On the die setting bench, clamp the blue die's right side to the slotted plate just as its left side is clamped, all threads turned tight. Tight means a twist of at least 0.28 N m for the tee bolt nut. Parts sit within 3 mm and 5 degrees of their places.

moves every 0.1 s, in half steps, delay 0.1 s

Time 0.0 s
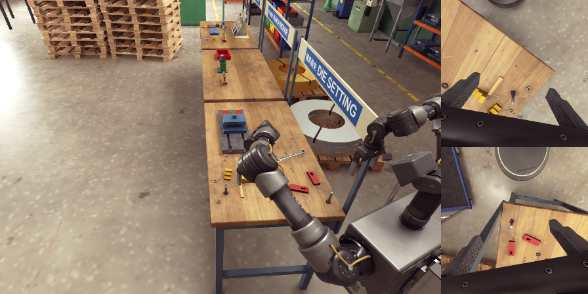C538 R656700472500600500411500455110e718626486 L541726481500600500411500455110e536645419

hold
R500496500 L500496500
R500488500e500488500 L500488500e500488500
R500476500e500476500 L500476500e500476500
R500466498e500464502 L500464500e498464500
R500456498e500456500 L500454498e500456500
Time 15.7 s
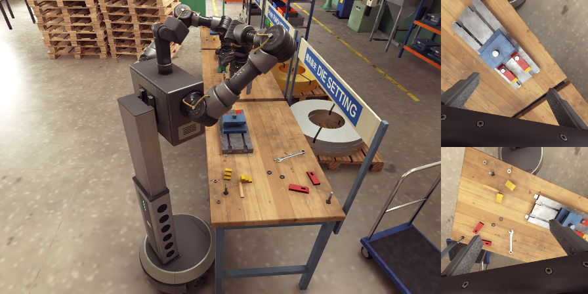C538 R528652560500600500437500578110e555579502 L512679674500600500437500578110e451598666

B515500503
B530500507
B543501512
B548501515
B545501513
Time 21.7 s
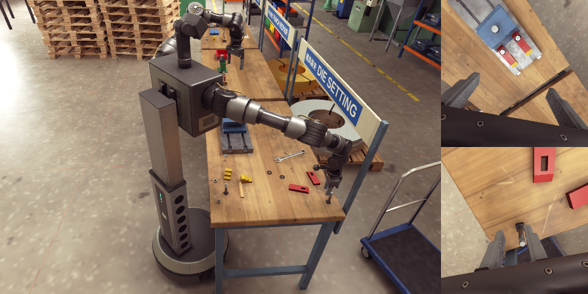C538 R644766501500600500509500600032e597660482 L527679693500600500434500575110e466598683

hold
hold
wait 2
R500502500
R500506504
R500508506500502500500
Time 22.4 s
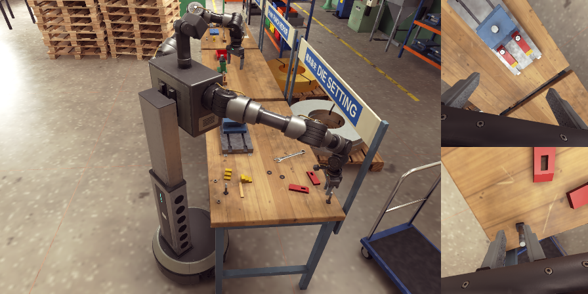C538 R644766501499600499509501600029e597660482 L527679693500600500434500575110e466598683

R500510506
R500510506502502500500
R500510506502502500500
R500510506500502498500
R500510504
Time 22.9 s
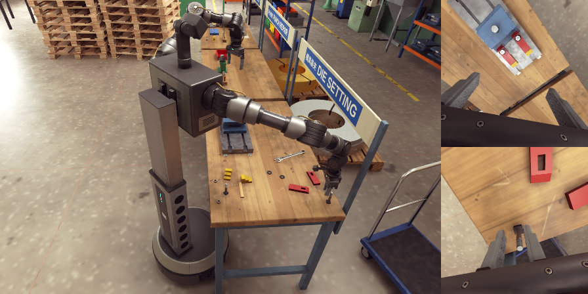C538 R644769503499600500511500599029e598662484 L527679693500600500434500575110e466598683

R502510502500502500500
R502512500
R502512500
R500512500
R500510500
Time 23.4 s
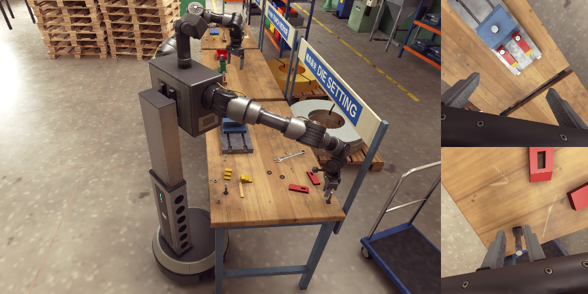C538 R644772503500600500512500599029e598664486 L527679693500600500434500575110e466598683

R500512500
R500512500
R502512500
R502510500
R502510500500500500497
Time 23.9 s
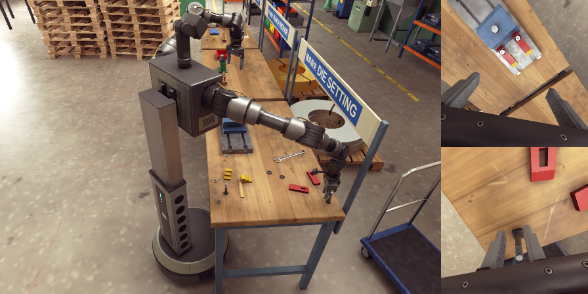C538 R645775503500600500512500599029e598666488 L527679693500600500434500575110e466598683

R506508498
R508506498
R510506498
R510506500
R510506500
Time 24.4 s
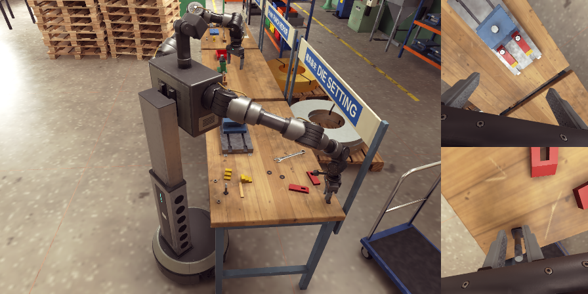C538 R646777503500600500512500599026e598669490 L527679693500600500434500575110e466598683

R510506498
R510506498
R510506498
R510504498
R510502500
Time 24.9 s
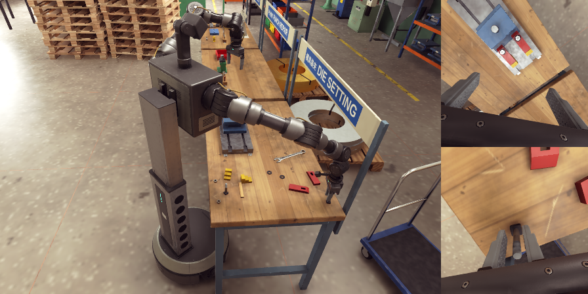C538 R649779502499600500512500599026e599672495 L527679693500600500434500575110e466598683

R512500500
R512500498
R512500498
hold
hold
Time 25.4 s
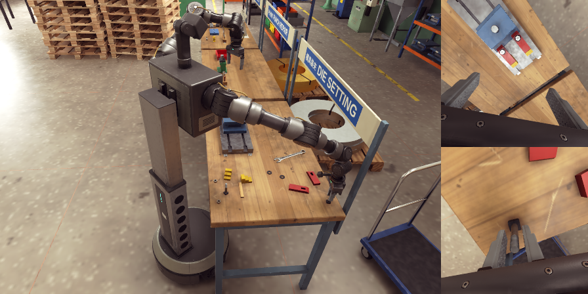C538 R652779502500600500512500599026e599674499 L527679693500600500434500575110e466598683

hold
R500500500500500500474
hold
hold
hold
hold
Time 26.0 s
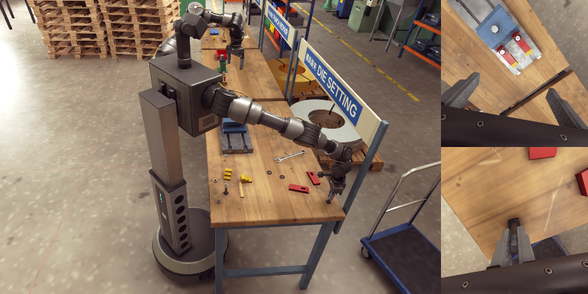C538 R652779502500600500512500599011e599675500 L527679693500600500434500575110e466598683

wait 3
R492482508500496500500
R480466518500490500500
R453460539500478500500
R427468561500466500500e497442444
R409478578500458500500
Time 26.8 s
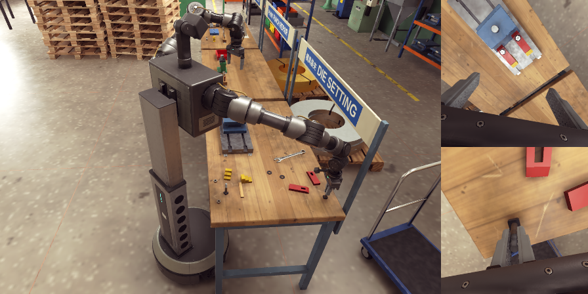C538 R646773508500600500501500600011e599667492 L527679693500600500434500575110e466598683

R401488588500452500500
R396496592500450502500
R398498592502450502500e508494518
R396500592502450502500e509496530
R396500590500452502500e511502544
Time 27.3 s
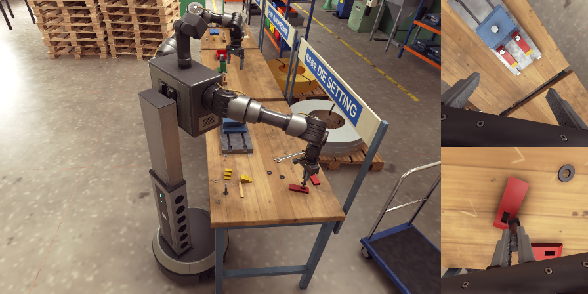C538 R621771530500600500459500591011e599661488 L527679693500600500434500575110e466598683

R397498588500452502500e511510554
R399498588500452500500e513508570
R398498590500452500500
R398498590500452502500
R396500590500450502500
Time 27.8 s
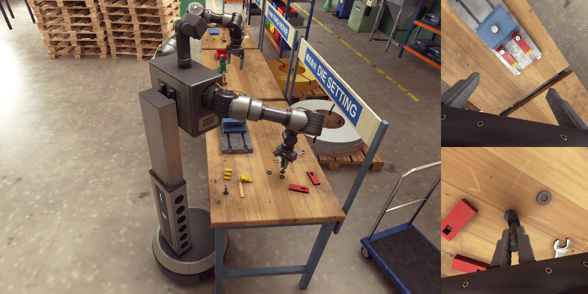C538 R594771553500600500425500566011e602662504 L527679693500600500434500575110e466598683

R398500590500450500500
R398498590500452500500e488516622
R396498590500452502500e480512628
R396498590500452502500e470514630
R399498588500452500500e460516627
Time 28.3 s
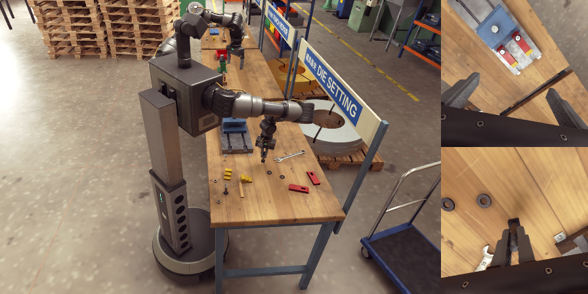C538 R568771576500600500404500527011e601667533 L527679693500600500434500575110e466598683

R409498580500456500500e454514615
R417502573502460500500e452510601
R439510551502470500500e461512571
R463514531500482500500e471518542
R484512514e486512518
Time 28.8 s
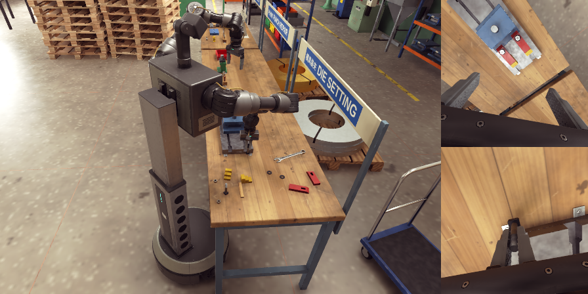C538 R548772594500600500400500494011e590671560 L527679694500600500434500575110e466598683

R496504504
hold
hold
hold
R498500512500498500500
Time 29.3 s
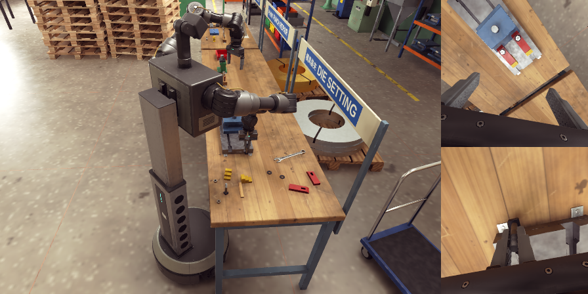C538 R547773595500600500400500492011e588672563 L527679693500600500434500575110e466598683

R498502526
R495506536
R495506540
R495504538
R495500536
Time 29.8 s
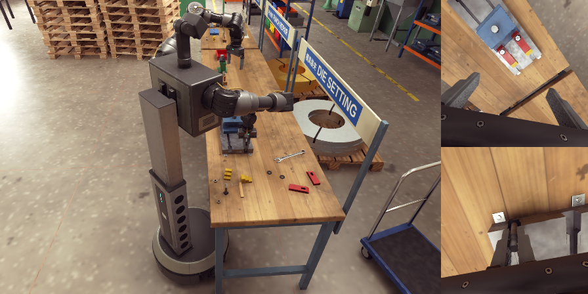C538 R546774603500600499400500491011e585673567 L527679693500600500434500575110e466598683

R497500534
R497500536
R495500548
R493500564
R493500580
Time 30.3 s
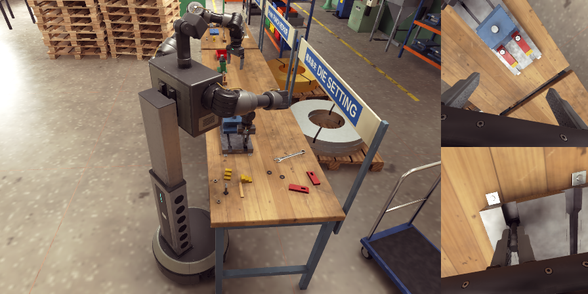C538 R545774614500600500400500491011e580673573 L527679693500600500434500575110e466598683

R492500590e445494559
R492500590
R493500586
R495500566
R497500546
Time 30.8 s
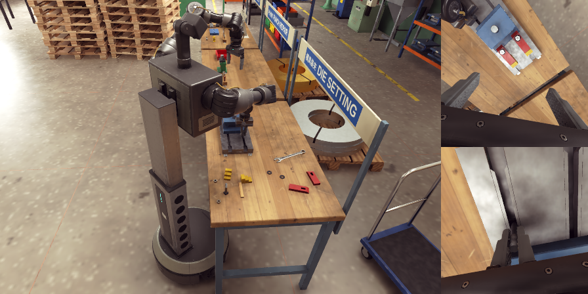C538 R543774635500600499400499491011e566673587 L527679693500600500434500575110e466598683

R500500524
hold
hold
hold
R500500500500500500518
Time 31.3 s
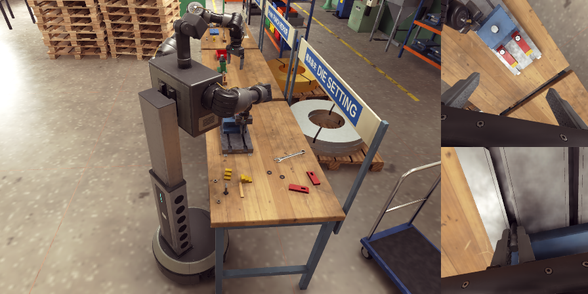C538 R543774640500600500400500491011e561673591 L527679693500600500434500575110e466598683

hold
hold
hold
hold
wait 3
R502498478500490500503
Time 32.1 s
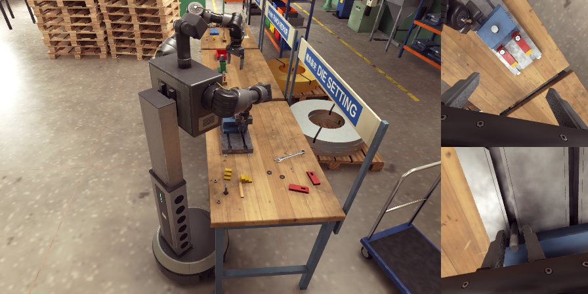C538 R543774640500600500400500491029e560673591 L527679693500600500434500575110e466598683

R505498452500476500506
R509498420500458500500
R512498396500446500507e573476445
R514496376500436500500e577472437
R512494368500432502504e573472433
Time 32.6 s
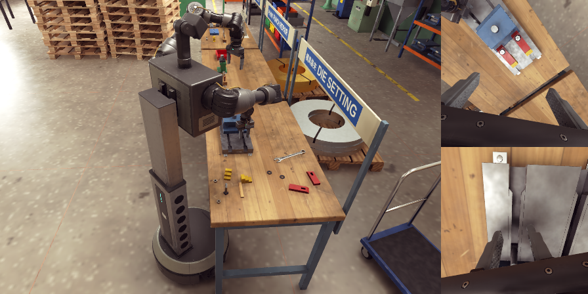C538 R545774622500600500408500460040e572670583 L527679693500600500434500575110e466598683

R508494366500432502500e565478431
R508496364498432500504e557486431
R506496362498432500500e555508415
R504496364498434500504e554522403
R502496364500436500500e548532391
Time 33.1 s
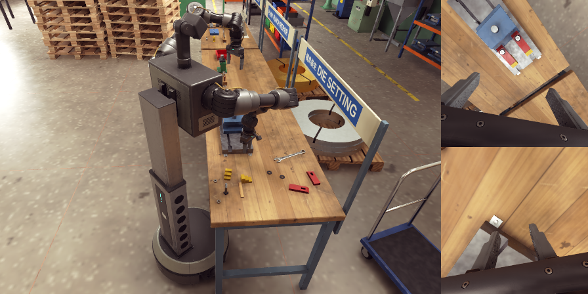C538 R547773588500600500447500415052e589666564 L527679693500600500434500575110e466598683

R500498364500438500503e540530391
R492498366498444500500e530538388
R484498368498448500500e522538388
R480498378498456500500e512536396
R480500394500464500503e504536396
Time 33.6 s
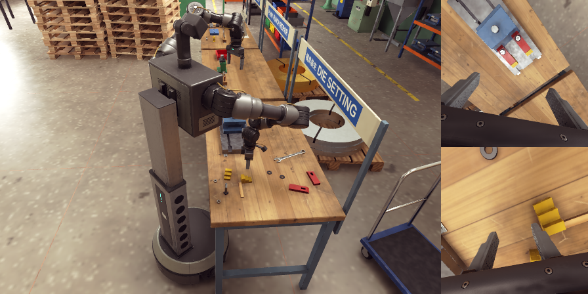C538 R545772553500600500495500400055e598675536 L527679693500600500434500575110e466598683

R483508422500474500500e495536414
R489516452500484500500e493528440
R496512478e494514472
Re498504490
hold
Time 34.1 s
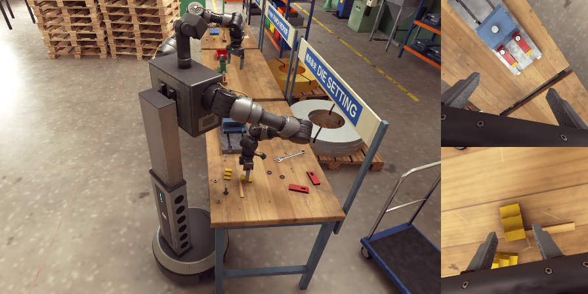C538 R542774539500600500512500401058e597682517 L527679693500600500434500575110e466598683

hold
R500502500
hold
hold
R500514500500500500497
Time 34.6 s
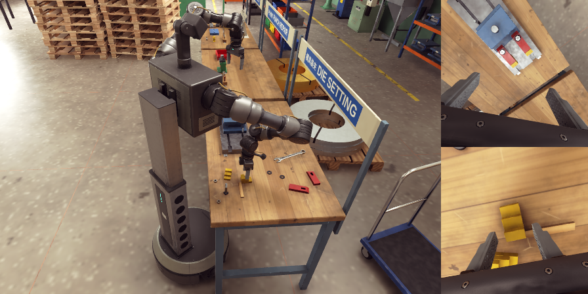C538 R542774539500600500512500401058e597682517 L527679693500600500434500575110e466598683

R500528502500500500495
R498542502
R500548502500498500500
R500544500
R500532500
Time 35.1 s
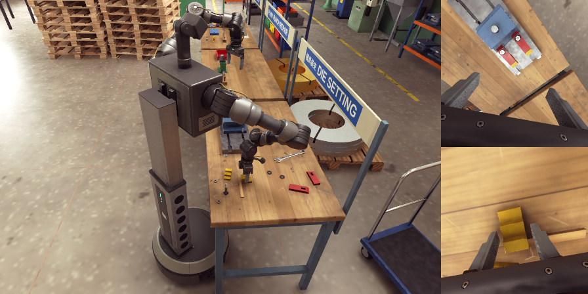C538 R542783539500600500513500401053e595687513 L527679693500600500434500575110e466598683

R498516502
R500506502
hold
R500500500500500500477
hold
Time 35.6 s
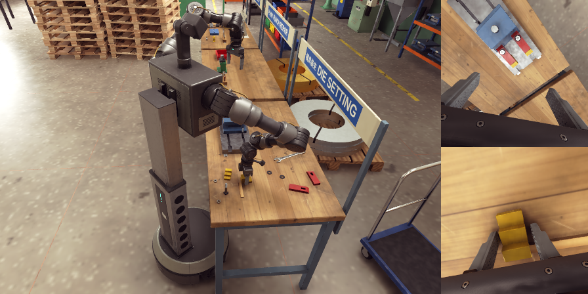C538 R542786539500600500513500401053e594690511 L527679693500600500434500575110e466598683

hold
hold
hold
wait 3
R514484504500494500500
R530464511500486500500
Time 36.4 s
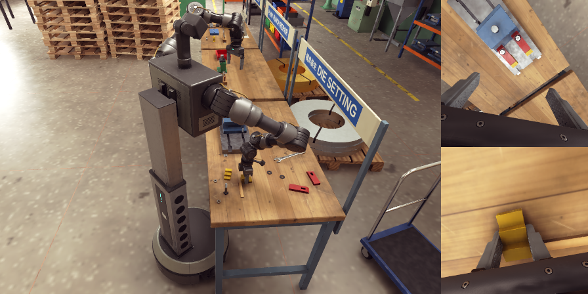C538 R542786539500600500513500401038e594690511 L527679693500600500434500575110e466598683

R554440519500476500500
R570420523500468500500
R584408527500462500500e532400489
R590402530500460500500e526396482
R591402532500458500500e518400478
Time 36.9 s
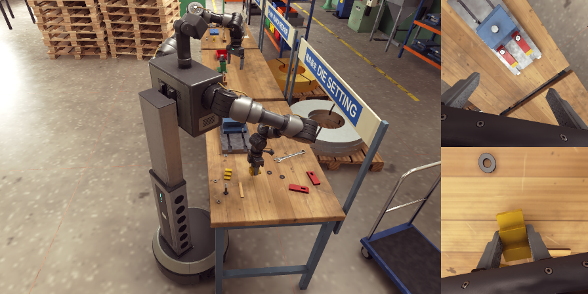C538 R557771544500600500535500406038e600673509 L527679693500600500434500575110e466598683

R589400534500458500500e512406478
R583404545500452498500e510414496
R573410563500446498500
R540434591500442500500
R504464614500440500500
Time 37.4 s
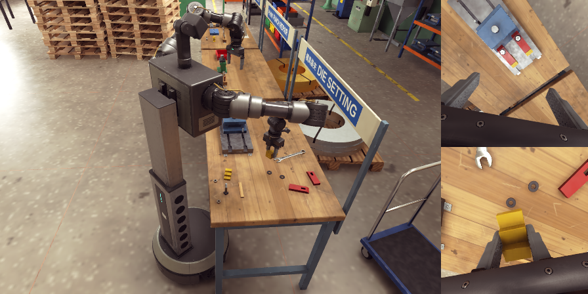C538 R578747554500600500570500428038e604651507 L527679693500600500434500575110e466598683

R468498621500446500500
R444522617500454500500e484516640
R428536611500460500500e472530642
R424542605502464498500e460536637
R424542603502466500500e452540625
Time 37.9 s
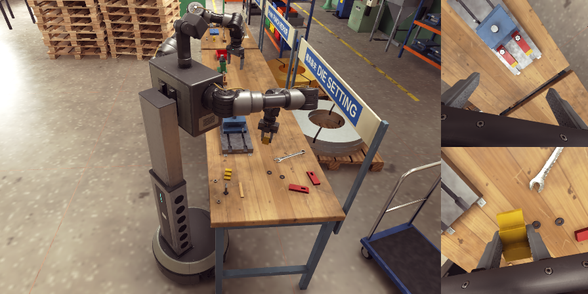C538 R571747584499600499594500466038e601651539 L527679694500600500434500575110e466598683

R422544603502466500500e442538621
R424544605502466500500e434534615
R426548601502466500500
R437558587500470500500
R451564567500478500500
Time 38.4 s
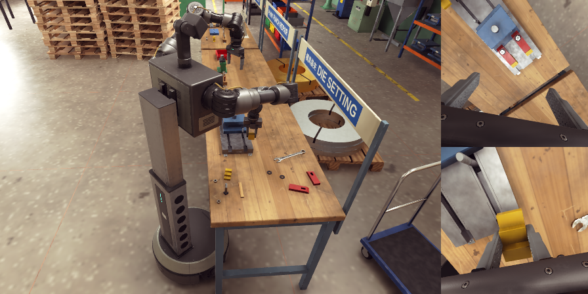C538 R552760610500600500600500497038e586661570 L527679693500600500434500575110e466598683

R471560540502486500500
R488546516502494500500
R500526500
hold
hold
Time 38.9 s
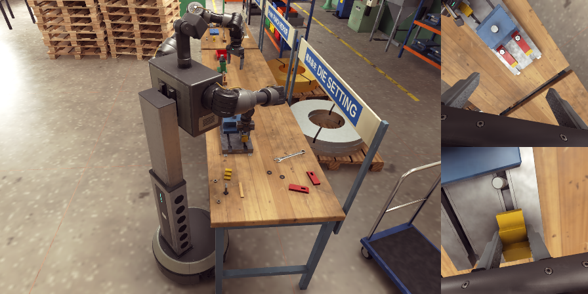C538 R544773620499600500600501508038e575671579 L527679693500600500434500575110e466598683

R500496500
hold
R500500500
R500508500
R498512500
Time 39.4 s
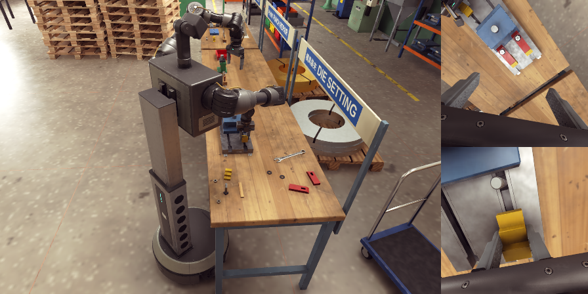C538 R545773621500600500600500508038e576671579 L527679693500600500434500575110e466598683

R498512500
R498508500
hold
hold
R500496498
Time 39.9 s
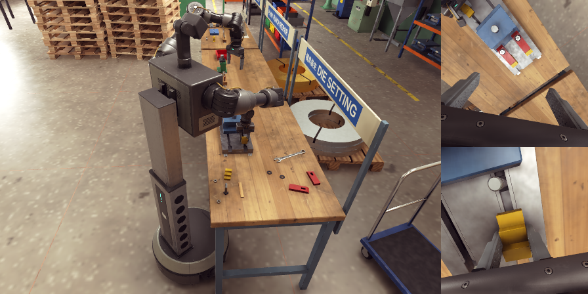C538 R544776621500600500600500508038e574673580 L527679693500600500434500575110e466598683

hold
hold
hold
R500500500500500500513
hold
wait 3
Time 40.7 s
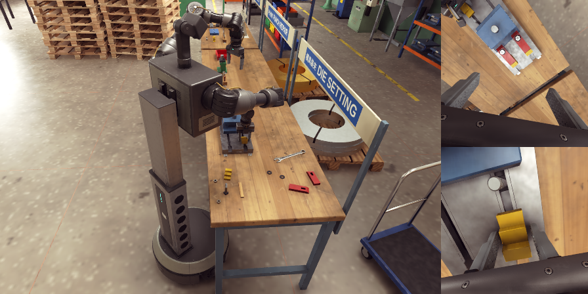C538 R544776621500600500600500508051e575673579 L527679693500600500434500575110e466598683

hold
R500476498
R502452496500502500500
R520432486500516500500
R540434471500536500500
R573460445500564500500
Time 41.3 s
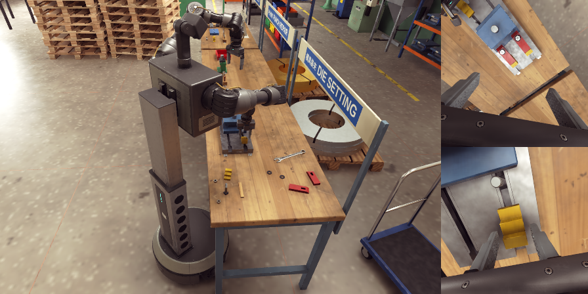C538 R546768620500600500600500504051e578668578 L527679693500600500434500575110e466598683

R595494426500584500500
R609514416500596500500e564510395
R613518414500600500503
R613518414498602500500
R611516414498602500500
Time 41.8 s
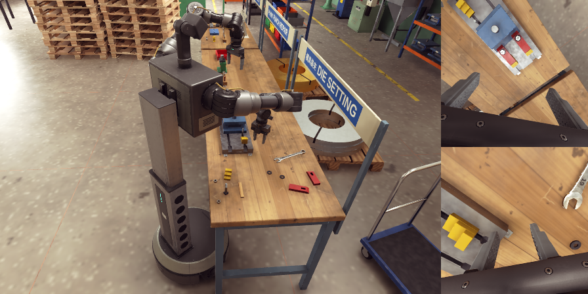C538 R569765602500600500578500437053e594667554 L527679693500600500434500575110e466598683

R609516414500600500500
R611518414500600500500
R613518414500600500500
R613518414500602498500e509504420
R611516416500600498500
